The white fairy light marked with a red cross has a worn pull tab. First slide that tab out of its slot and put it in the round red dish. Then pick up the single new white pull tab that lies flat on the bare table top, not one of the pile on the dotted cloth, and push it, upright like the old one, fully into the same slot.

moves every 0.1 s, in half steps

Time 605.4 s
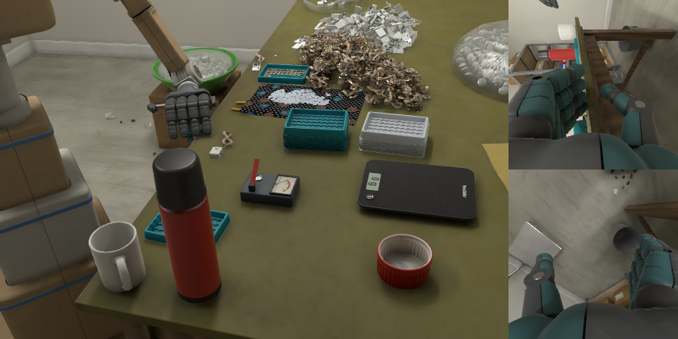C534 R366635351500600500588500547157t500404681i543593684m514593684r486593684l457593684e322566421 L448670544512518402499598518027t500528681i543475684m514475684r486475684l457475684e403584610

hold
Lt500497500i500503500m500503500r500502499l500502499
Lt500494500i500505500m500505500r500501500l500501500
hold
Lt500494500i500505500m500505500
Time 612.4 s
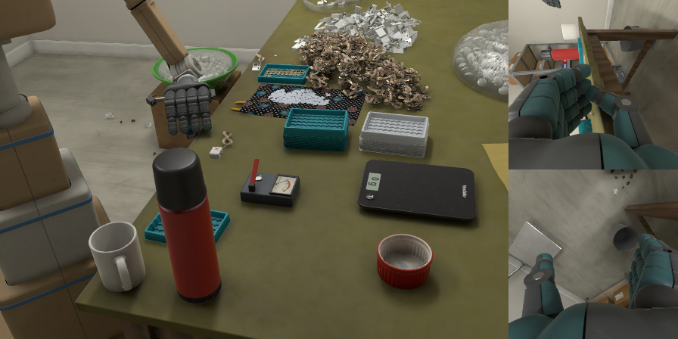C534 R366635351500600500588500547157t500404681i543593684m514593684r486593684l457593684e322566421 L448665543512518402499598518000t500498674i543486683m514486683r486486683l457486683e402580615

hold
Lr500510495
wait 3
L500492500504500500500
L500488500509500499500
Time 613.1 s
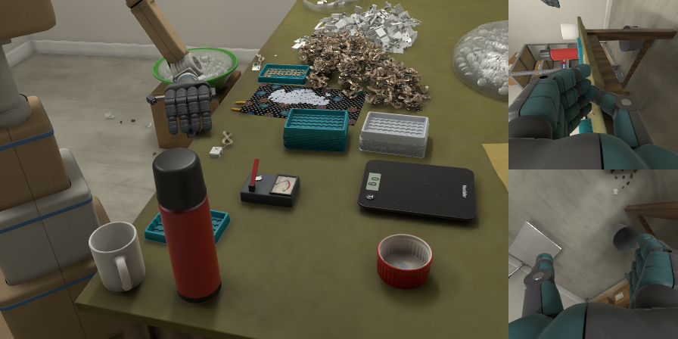C534 R366635351500600500588500547157t500404681i543593684m514593684r486593684l457593684e322566421 L449665543512521403499598521000t500498674i543486683m514486683r486486683l457486683e402579616

L503482499517502501500
L507478499523502501500
L510476498528504501500
L509478495532506503500
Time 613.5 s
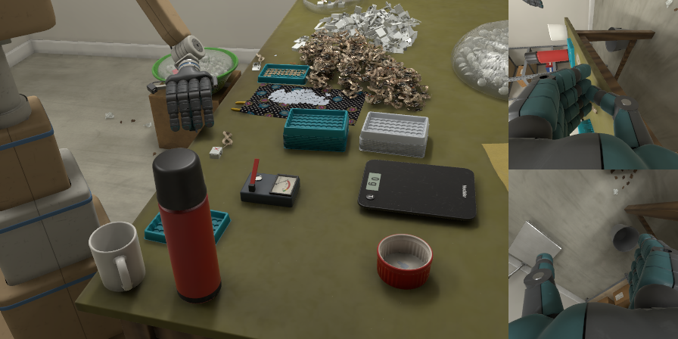C534 R366635351500600500588500547157t500404681i543593684m514593684r486593684l457593684e322566421 L450662543509536407498593536000t500498674i543486683m514486683r486486683l457486683e402569624

L511478490536508502500
L514478487539510501500
L514478487539510501500
L512480488537508501500
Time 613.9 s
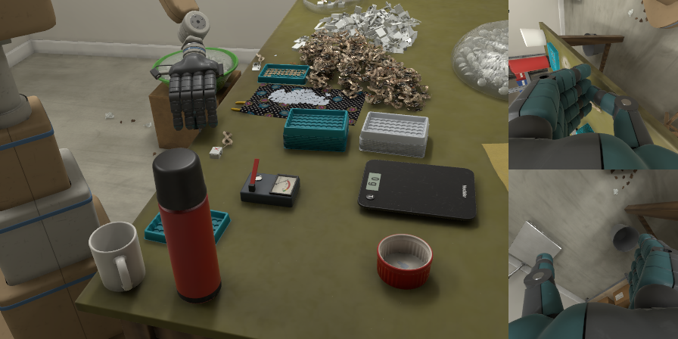C534 R366635351500600500588500547157t500404681i543593684m514593684r486593684l457593684e323566421 L453658540501564423500577564000t500498674i543486683m514486683r486486683l457486683e411556631

L508484486530504500500
L506486487525498502500r500511495
L504486486523494503500
L502488486523492503500
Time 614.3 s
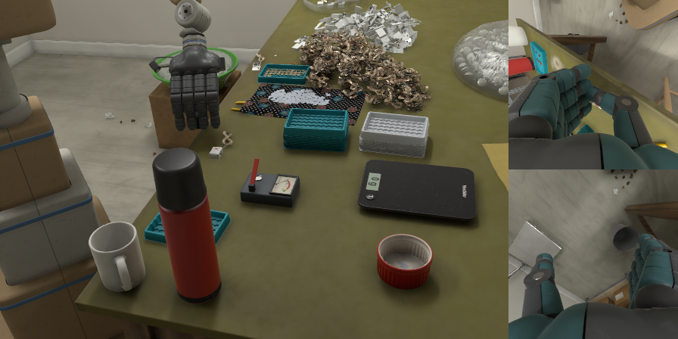C534 R366635351500600500588500547157t500404681i543593684m514593684r486593684l457593684e322566421 L455655536501578437498563578000t500498674i543486683m514486683r486486683l457486683e420549631

L500490485523490503500
L500490485523486503500
L499488482523484501500
L500488476527480503500
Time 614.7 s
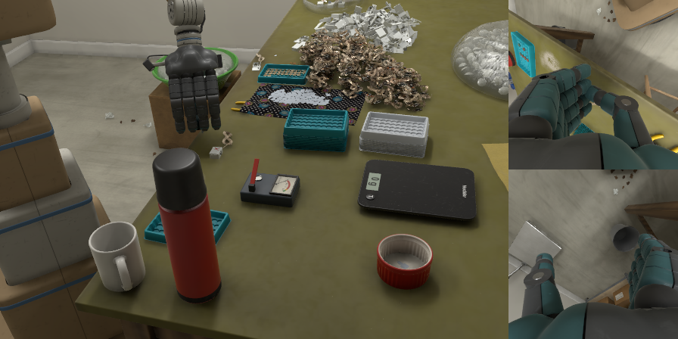C534 R366635351500600500588500547157t500404681i543593684m514593684r486593684l457593684e322566421 L455654533504586450490550586000t500498674i543486683m514486683r486486683l457486683e424550630

L501486472531476505500
L501486472533472505500
L498488473528470506500
L497492477520464509500
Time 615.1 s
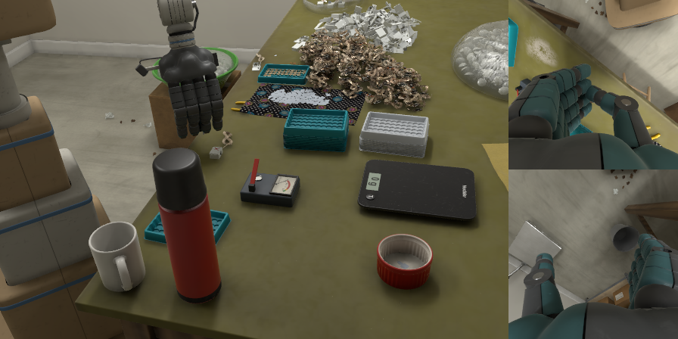C534 R366635350500600500588500547157t500404681i543593684m514593684r486593684l457593684e322567421 L455652527509596474467527590000t500498674i543486683m514486683r486486683l457486683e425564622

L495494481513460510500
L495496481509458508500
L495496481508458508500
L495496482507458509500
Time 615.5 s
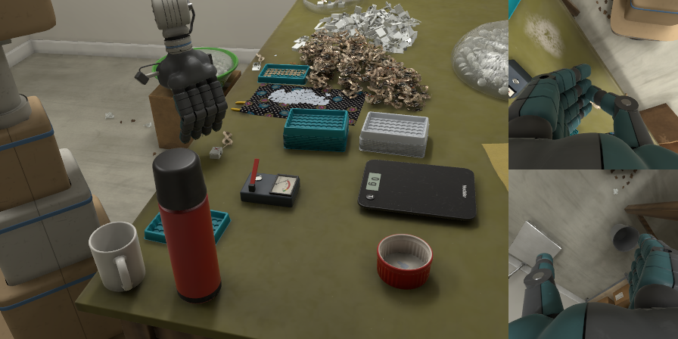C534 R366635351500600500588500547157t500404681i543593684m514593684r486593684l457593684e322567421 L455651523509598484438518576000t500498674i543486683m514486683r486486683l457486683e423576613

L495496482509458510500
L495496481509458508500
L495496481508458508500
L495496482508458508500
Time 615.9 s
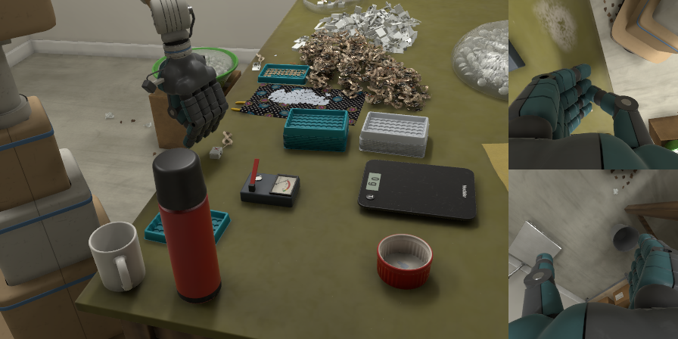C534 R366635350500600500588500547157t500404681i543593684m514593684r486593684l457593684e322567421 L454651519506599492418510557000t500498674i543486683m514486683r486486683l457486683e423585603

L495494481509458510500
L496494483507462509500
L497496486506468507500
L498496490505476504500
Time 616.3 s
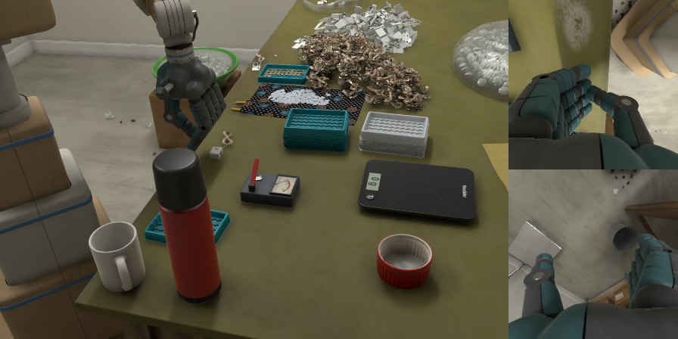C534 R366635351500600500588500547157t500404681i543593684m514593684r486593684l457593684e322567421 L454651515501600499404501528000t500498674i543486683m514486683r486486683l457486683e425590595

L498496495504486502500
L496498498502494501500
hold
hold
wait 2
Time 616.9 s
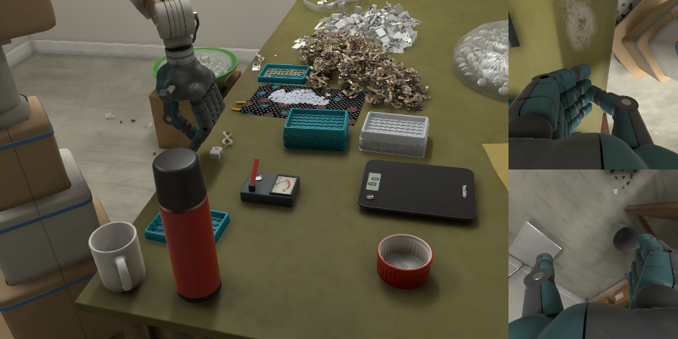C534 R366635351500600500588500547157t500404681i543593684m514593684r486593684l457593684e322567421 L454651515500600500403500524000t500498674i543486683m514486683r486486683l457486683e425592593

L500496500500496500500
L503496499500492500500
L505498498500488500500
L505500498500484500500
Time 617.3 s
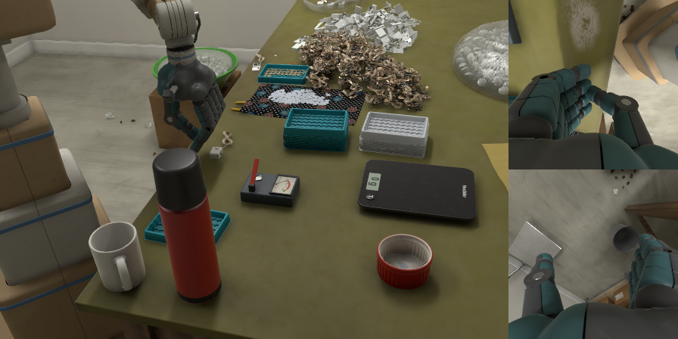C534 R366635351500600500588500547157t500404681i543593684m514593684r486593684l457593684e322567421 L454651514500600500402500520000t500498674i543486683m514486683r486486683l457486683e426591592

L507500499500482500500
L507498499498482499500
L507498499498484499500
L507500499500484500500
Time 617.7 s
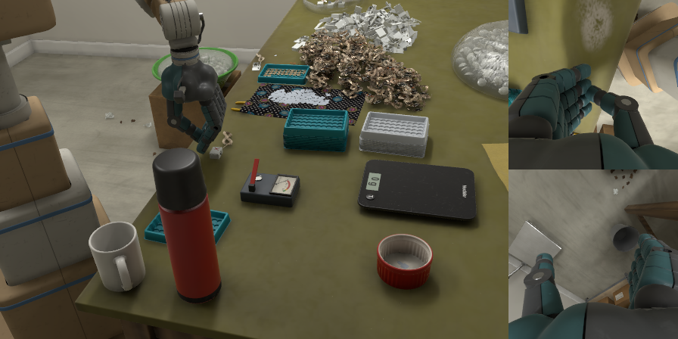C534 R366635351500600500588500547157t500404681i543593684m514593684r486593684l457593684e322567421 L457652514500600500400500505000t500498674i543486683m514486683r486486683l457486683e428591592

L505500498500482500500
L505498498500482500500
L507498499501482498500
L507500499501484498500
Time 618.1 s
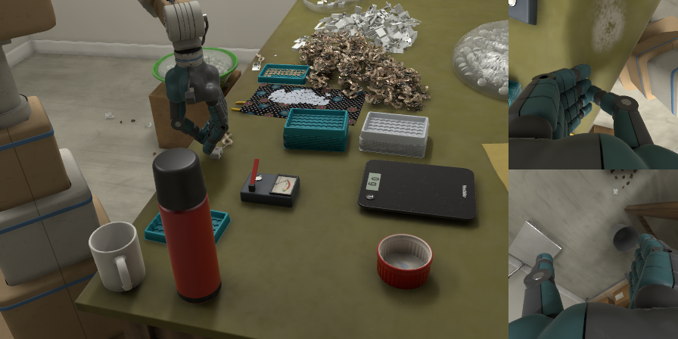C534 R366635351500600500588500547157t500404681i543593684m514593684r486593684l457593684e322567421 L459652513500600500400500491000t500498674i543486683m514486683r486486683l457486683e429591591

L506500496500484500500
L508498497500482500500
L507498499500482500500
L507500499498484499500
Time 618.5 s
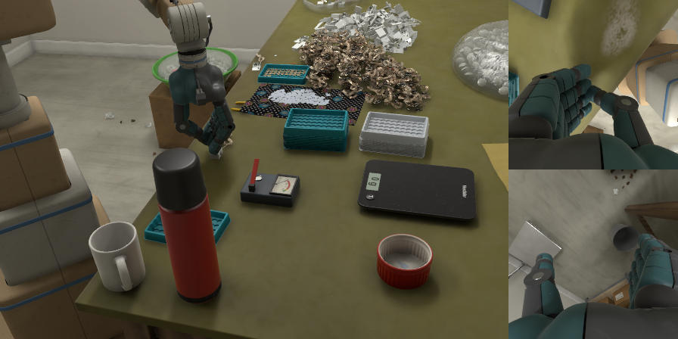C534 R366635351500600500588500547157t500404681i543593684m514593684r486593684l457593684e322567421 L460653512500600500402500478000t500498674i543486683m514486683r486486683l457486683e431590590

L507500499498484499500
L507498499500482500500
L505498498500482500500
L505498498500484500500
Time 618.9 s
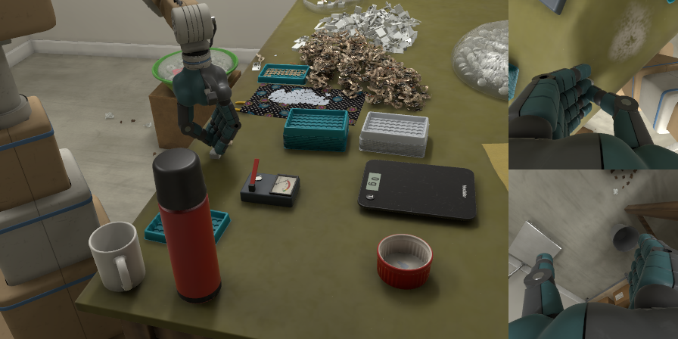C534 R366635351500600500588500547157t500404681i543593684m514593684r486593684l457593684e322567421 L462653512500600500406499465000t500498674i543486683m514486683r486486683l457486683e433590590

L505498498500488500500
L503498499501490498500
hold
hold
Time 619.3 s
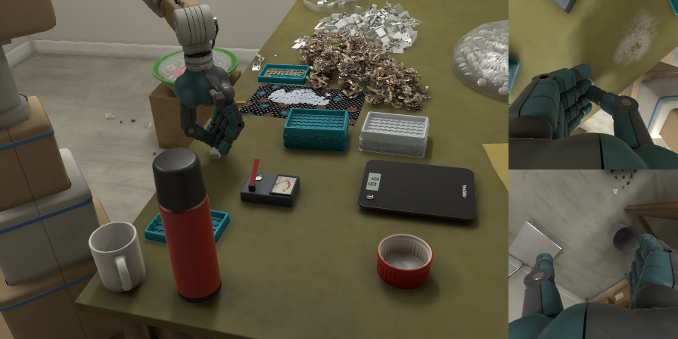C534 R366635351500600500588500547157t500404681i543593684m514593684r486593684l457593684e322567421 L464654511500600500409500458000t500498674i543486683m514486683r486486683l457486683e433590589

hold
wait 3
L498498499501498498500
L498498499503496497500
L498496499504498495500
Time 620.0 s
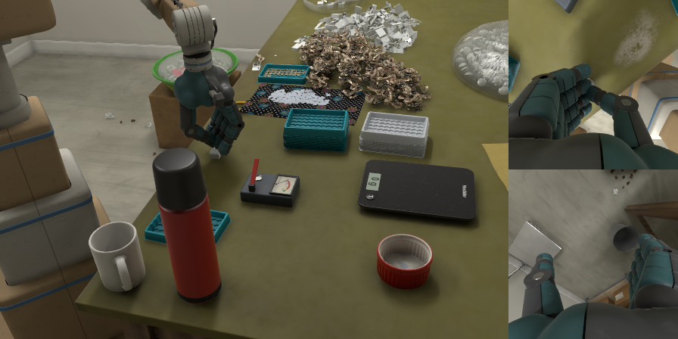C534 R366635351500600500588500547157t500404681i543593684m514593684r486593684l457593684e322567421 L464654511501600501410501457000t500498674i543486683m514486683r486486683l457486683e432591588

L498496499504498495500
L497498501504498495500
L497498501504496495500
L497498501t500491496r500512494
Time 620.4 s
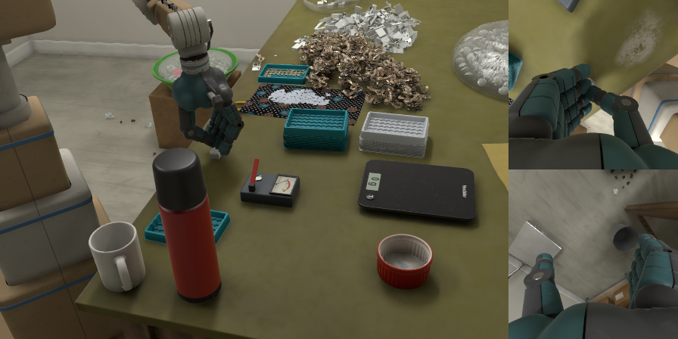C534 R366635351500600500588500547157t500404681i543593684m514593684r486593684l457593684e322567421 L464654511504600505411506456000t500498674i543486683m514486683r486486683l457486683e429594585

L496498498502498496500
L498498499504498495500
L498496499504496495500
L498498499504496495500
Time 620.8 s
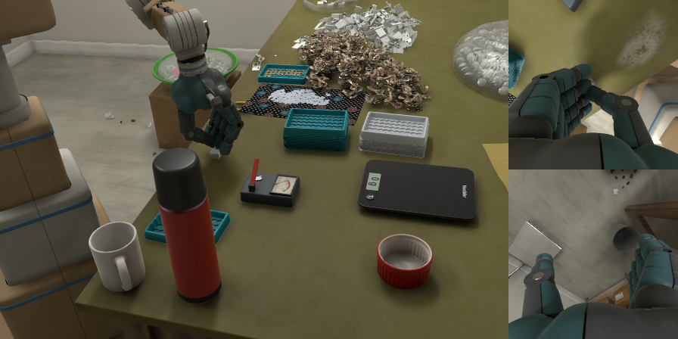C534 R366635351500600500588500547157t500404681i543593684m514593684r486593684l457593684e322567421 L464654511507600507412509454000t500498675i543486683m514486683r486486683l457486683e427596583

L497498501504498495500
L497498501504498495500
hold
L498498499503496497500
